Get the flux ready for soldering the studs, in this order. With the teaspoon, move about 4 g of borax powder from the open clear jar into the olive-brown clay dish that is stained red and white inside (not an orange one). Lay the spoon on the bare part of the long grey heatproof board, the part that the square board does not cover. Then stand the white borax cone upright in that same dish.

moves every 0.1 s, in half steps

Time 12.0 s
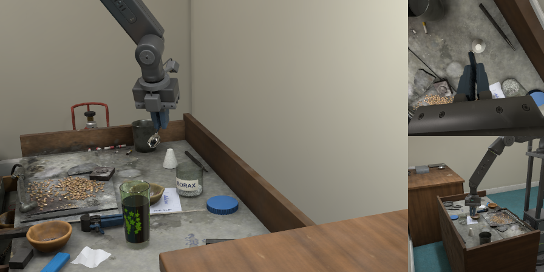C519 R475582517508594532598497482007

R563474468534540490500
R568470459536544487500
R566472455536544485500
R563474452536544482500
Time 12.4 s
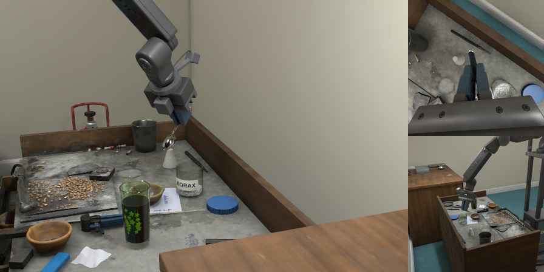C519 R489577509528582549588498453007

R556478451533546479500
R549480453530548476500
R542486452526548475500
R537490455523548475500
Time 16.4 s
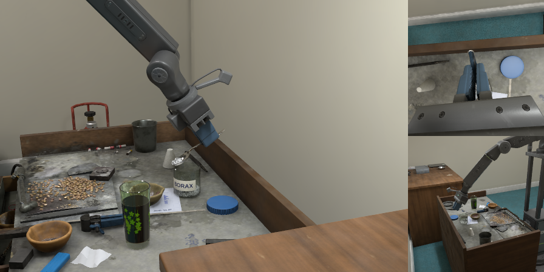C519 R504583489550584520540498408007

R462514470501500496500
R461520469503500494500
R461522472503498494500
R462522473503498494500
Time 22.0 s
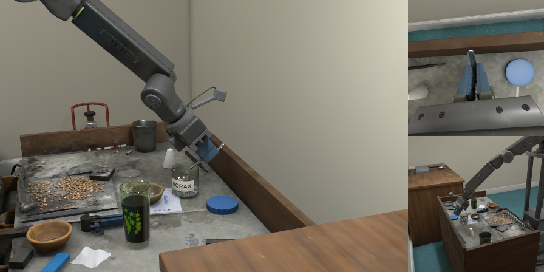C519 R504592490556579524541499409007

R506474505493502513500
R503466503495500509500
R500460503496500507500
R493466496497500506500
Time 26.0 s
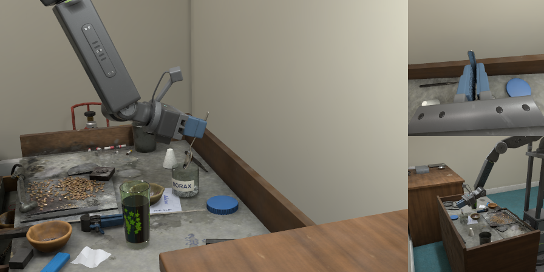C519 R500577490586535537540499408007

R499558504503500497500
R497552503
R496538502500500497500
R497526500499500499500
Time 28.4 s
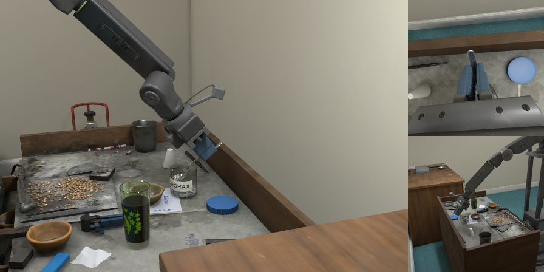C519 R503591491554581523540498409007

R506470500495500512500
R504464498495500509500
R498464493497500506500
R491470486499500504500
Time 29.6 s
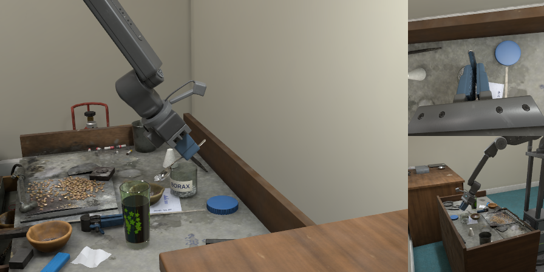C519 R494587482557579524540499408007

R485500489508498483500
R483496489512500476500
R483490489513500468500
R478486488517500461500
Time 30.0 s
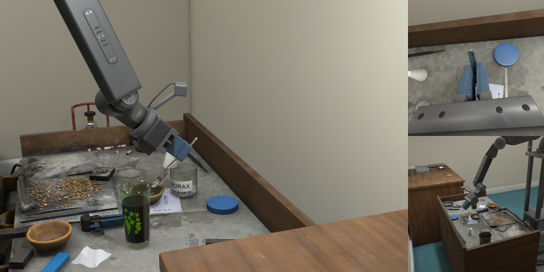C519 R490586479571564530540499408007

R473482485520500455500
R468480484521500451500
R465480484521500451500
R468484487518500457500
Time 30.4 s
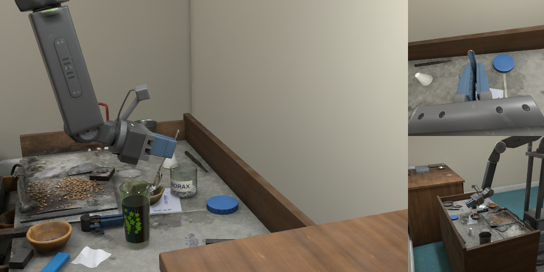C519 R484583476586536537539499408007

R474488490516500468500
R486492495509500481500
hold
hold
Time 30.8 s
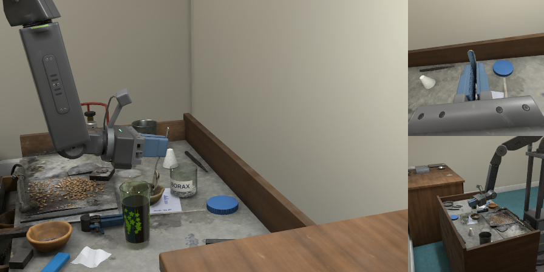C519 R481581475590519538539499408007

hold
hold
R509490505500500503500
R517476511497500506500
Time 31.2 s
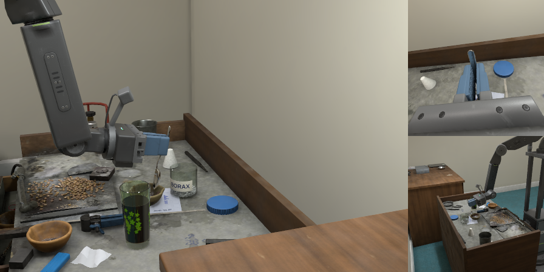C519 R481581475590520538539500408007

R528462523495498512500
R538454535493498513500
R550458544493500513500
R554472545495500512500
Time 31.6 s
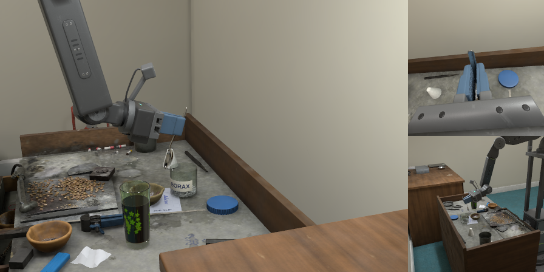C519 R490572483588530537540499408007

R555492541496500507500
R549514532
R535536521
R519550512503500497500
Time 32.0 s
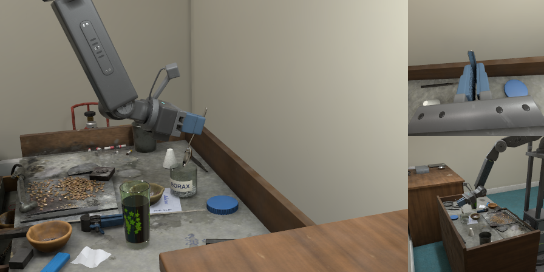C519 R500575489587532537540499408007

R506558503
R500560500501500496500
R499550499501500496500
R499536499
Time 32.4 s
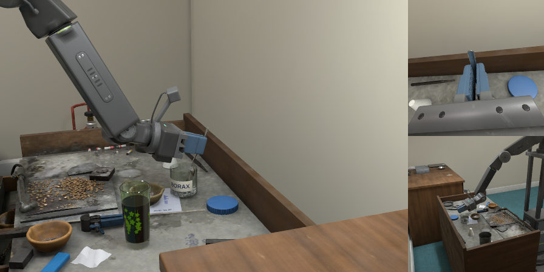C519 R500586489588529538540499408007

R499522499499502501500
R497514497497502506500
R499510499493500513500
R500510500492500520500
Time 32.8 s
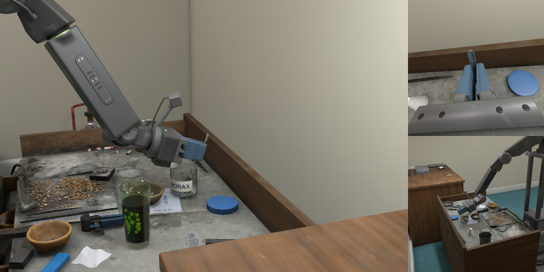C519 R500589489586536537539499408007

R500510500488500524500
R500510500487500526500
R500512500490500526500
R497512500491500524500
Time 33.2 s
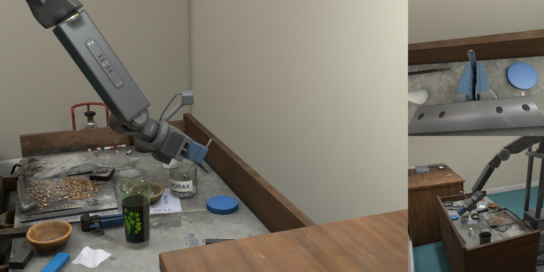C519 R500592489578554533540499408007

R497510500491500519500
R500506500492500514500
R501506501495500514500
R504502501495500514500
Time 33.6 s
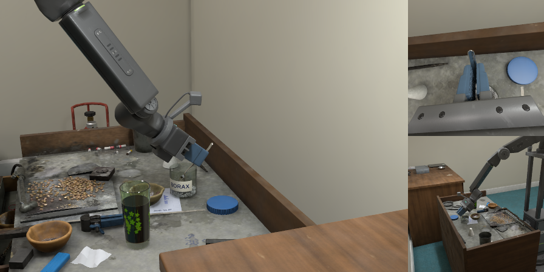C519 R500593489572563530540499408007

R506500503492500514500
R507500504493500516500
R506500505493500516500
R507500501492500514500
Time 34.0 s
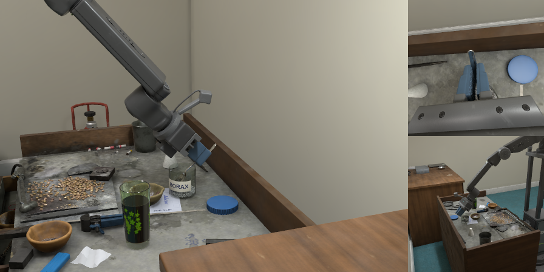C519 R501593490564571528540499409007

R507498501492500514500
R507496501493500516500
R509490503493502516500
R509482503492502514500
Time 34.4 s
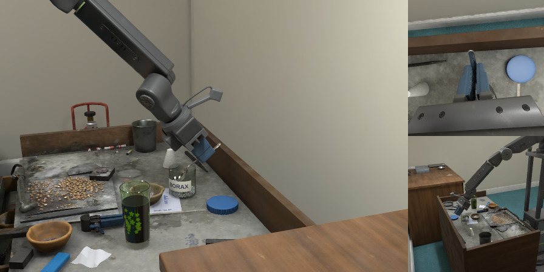C519 R503592490555580523541499409007

R509470503493502513500
R506464500496500510500
R501462499496500507500
R493468493
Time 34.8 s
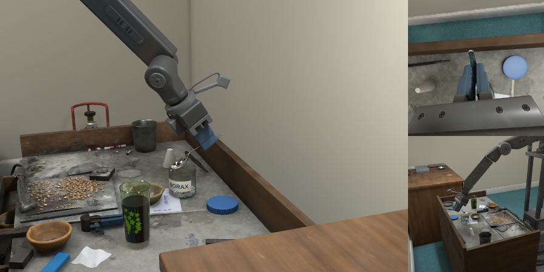C519 R503584490550584520541498409007

R481480485
R471496478501500499500
R468512481503500497500
R468520484503500494500
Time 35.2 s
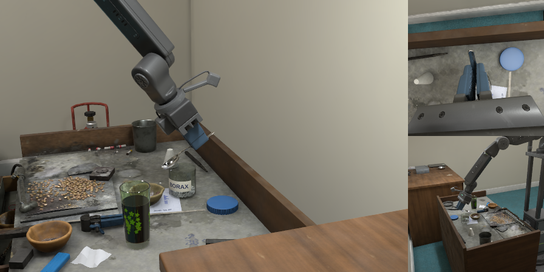C519 R498584487551583521540498408007

R470520488504498493500
R476514491505498491500
R483508495507500490500
R484506496505500488500
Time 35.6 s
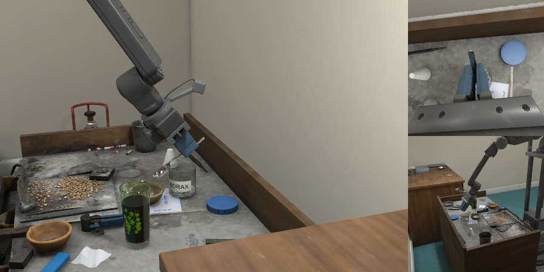C519 R493587485557579524540499408007

R484504493507498487500
R483498492509498478500
R483492489513500471500
R480488487514502464500
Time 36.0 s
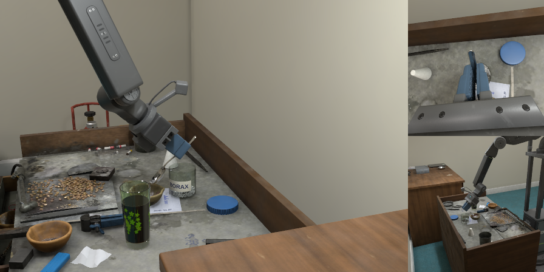C519 R489587483569567529540499408007

R474484487518500457500
R470480485521500451500
R465478484522500450500
R465482484521500454500
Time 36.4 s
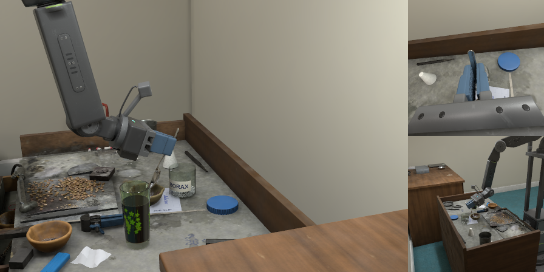C519 R484583480585539536539499408007

R470488488517500464500
R480492492512498476500
R491496497507498487500
hold
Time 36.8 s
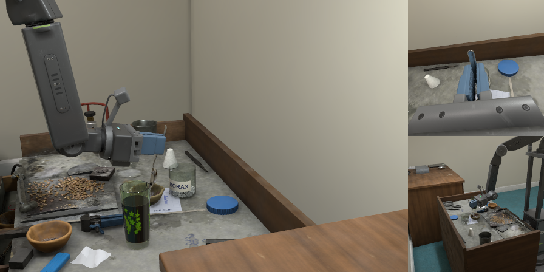C519 R479581478590519539540500408007

R500500500500500500500
hold
hold
R500496503499500501500
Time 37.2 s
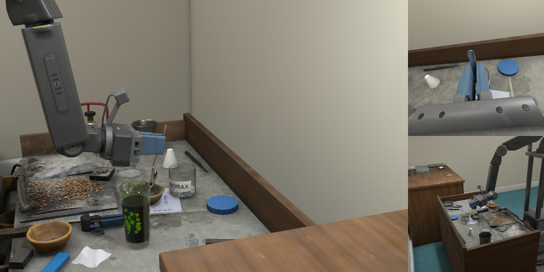C519 R479581478590519539540500408007

R497488506497500503500
R486484509497500506500
R475482512497502506500
R458488516497502506500
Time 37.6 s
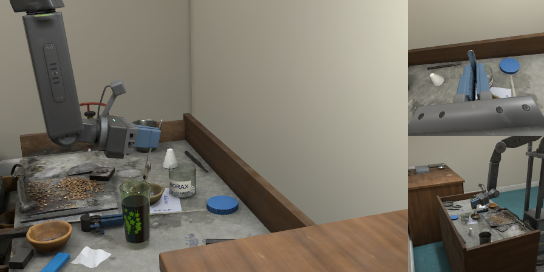C519 R475578480590523537539499408007

R447494519497500506500
R441500519497500506500
R441500519497500506500
R450500516497500506500
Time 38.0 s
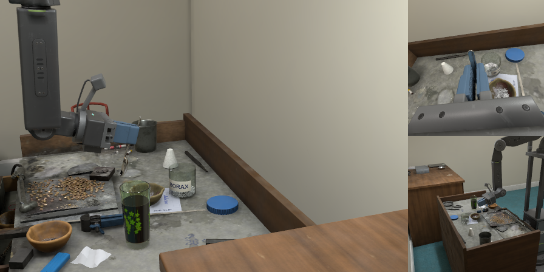C519 R463578484589528537539499408007

R465500511
R480500506
hold
hold
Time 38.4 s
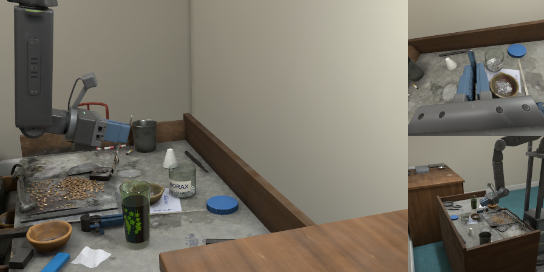C519 R460578485588529537539499408007

hold
R493502510497494509500
R485504525495488517500
R476508543490480529500
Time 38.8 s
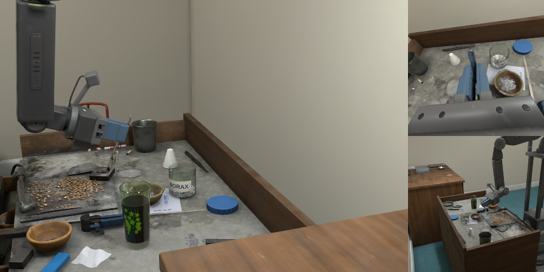C519 R457578489583537541544500410007

R465512558487474540500
R456516565485470546500
R451520567485468546500
R449522567483470547500
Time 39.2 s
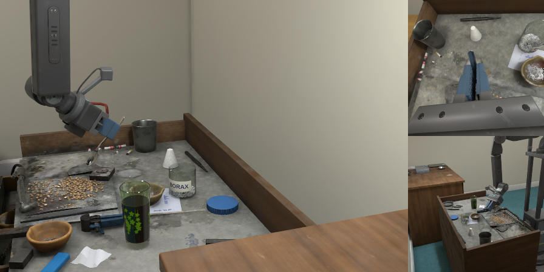C519 R450581501561562550559506420007

R446524567483472547500
R439532566480476545500
R433540566477478542500
R430544566474482539500
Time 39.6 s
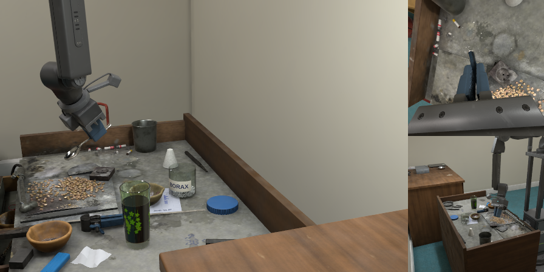C519 R435589517524585546570518431007

R431546562473484535500
R440540550477486528500
R449532537480490522500
R456528533482492519500
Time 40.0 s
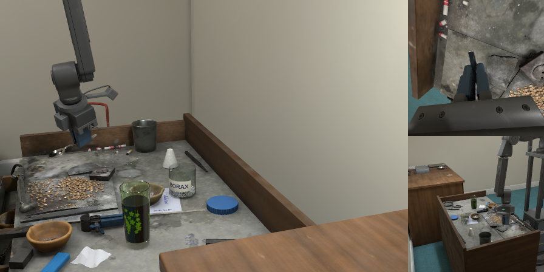C519 R424596526505594534572520434007

R457528531482492516500
R461530527482494516500
R463534525482494516500
R468536522482494516500
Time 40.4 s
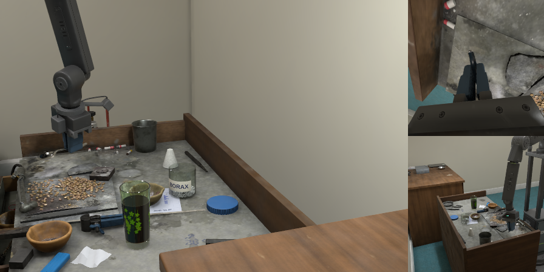C519 R415604533490597521574521436007

R479536513485498513500
R490534505489500509500
R497524500493500504500
R499512501497500503512
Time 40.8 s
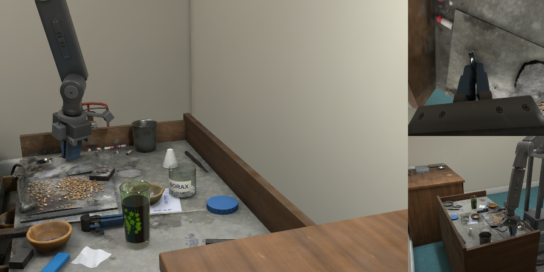C519 R413610534484598514573521435007

R500504500
hold
hold
hold
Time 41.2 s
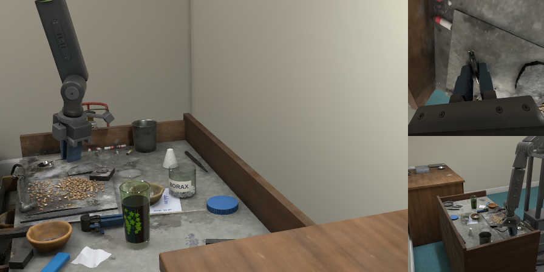C519 R413610534484598514573521435014

R500500500
hold
hold
R501490499501500499500
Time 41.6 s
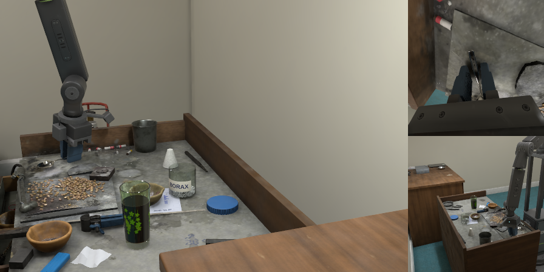C519 R413610534484598514573521435019

R506478497500500497527
R521462495501502496500
R538450492501504493500
R563444491502506489500
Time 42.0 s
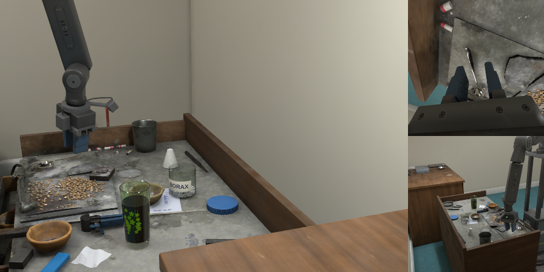C519 R419601533489598515573519434035

R585446489505508483500
R603460484506512479500
R612474479506512476500
R621486476506512476500
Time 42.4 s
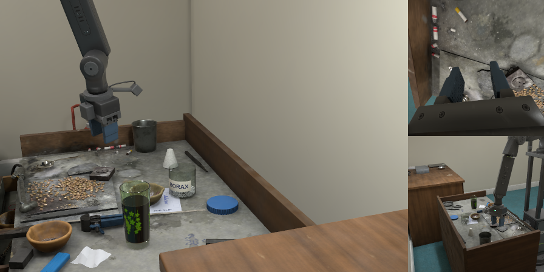C519 R438594530503598519570512430046

R627492476506512476500
R626498473506514473500
R622500474506514473500
R605508481506510479500
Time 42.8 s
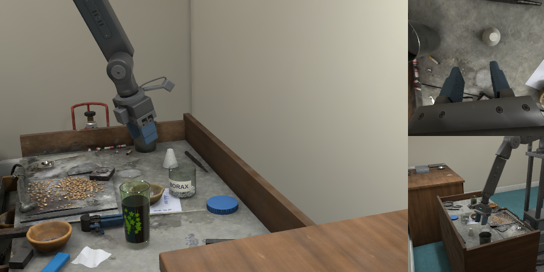C519 R467593524525594523564502423046

R585516491504508484500
R552522500
R526522505
R509514503
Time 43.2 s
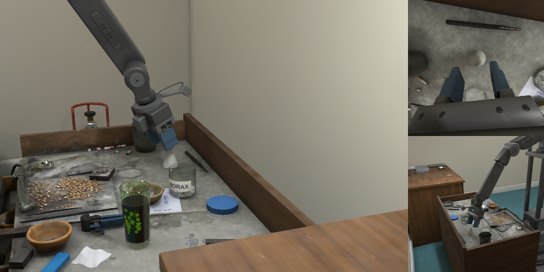C519 R477597523530593523562500421046

R501506501
hold
hold
R499500501
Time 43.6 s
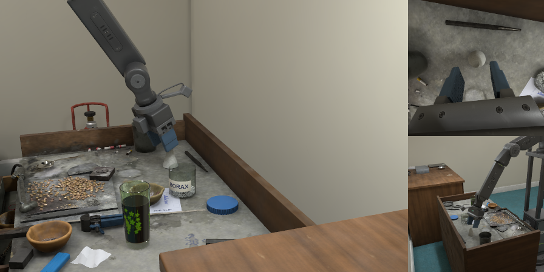C519 R477597523530593523562500421046

hold
R500502500
R503510503
R507520504
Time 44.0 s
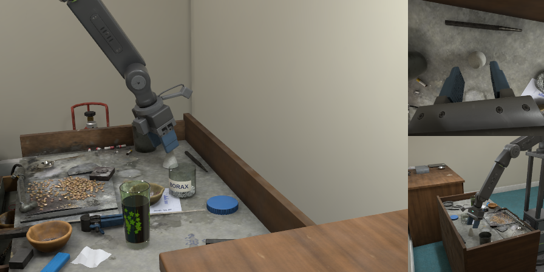C519 R477599524530593523562500421046

R509526505
R509526505
R507522507
R506518505
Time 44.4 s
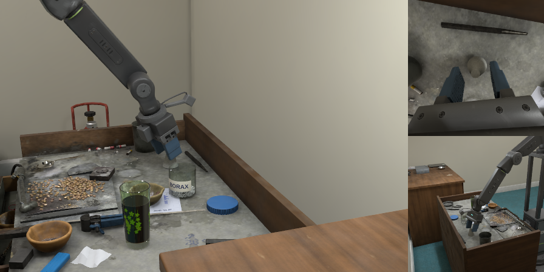C519 R479603525529593523562500421046

hold
hold
hold
R500500500501500501497
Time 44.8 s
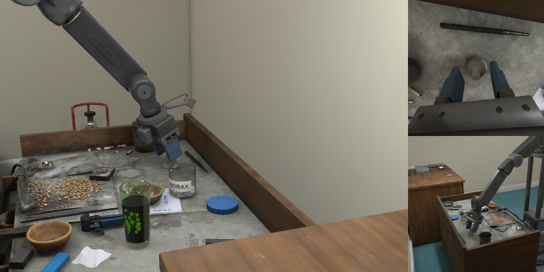C519 R479604525529593523562500421046

hold
R501500499500500500500
R500500500499500499497
R500500500
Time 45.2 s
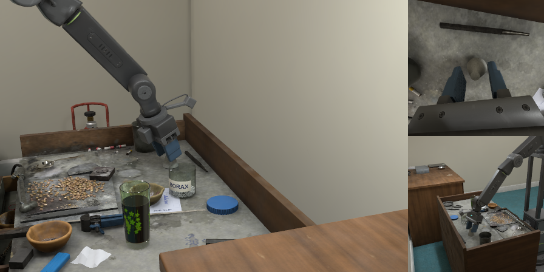C519 R479605525529593523562500421039

R500500500500500500497
hold
R500500500500500500497
hold
